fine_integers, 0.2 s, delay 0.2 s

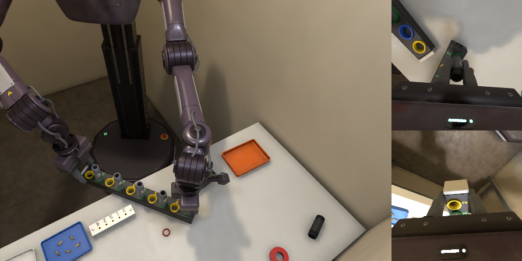R 550 0 31, 8 23 -97, -94 34 0, 45. L 674 324 79, 0 0 -100, 100 5 0, 20. Camera 1006 301 820, -64 5 -77, -1 100 7
55008,-44,3069,-16857,24024,2110,4486,67383,32427,7925,-21616,-22759,20,2038

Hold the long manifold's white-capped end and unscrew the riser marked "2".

55000,-101,3079,-16854,24056,2105,3483,67336,32380,7975,-8708,-30151,51,32
